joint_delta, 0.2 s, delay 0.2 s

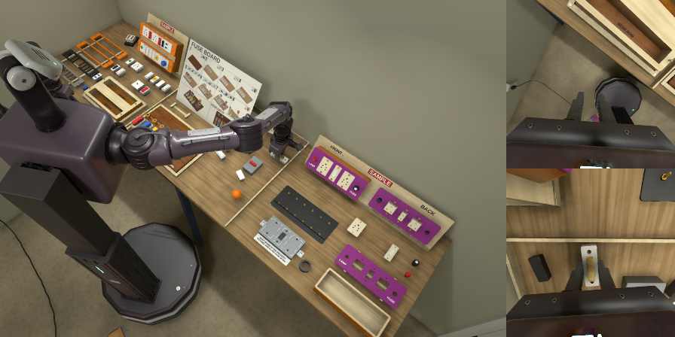R joints 93 71 -127 64 -58 15 -158, 425 -593 28, 0 0 -100, -91 42 0, 25. L joints 109 69 -121 111 -75 1 -51, 421 342 131, 0 1 -100, 0 -100 -1, 24. Torso joints 808. Base. Camera -430 -647 1270, 52 10 -85, 20 -98 0

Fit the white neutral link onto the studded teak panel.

R604562531596384434500475 L500500500500500500500500 B500500500
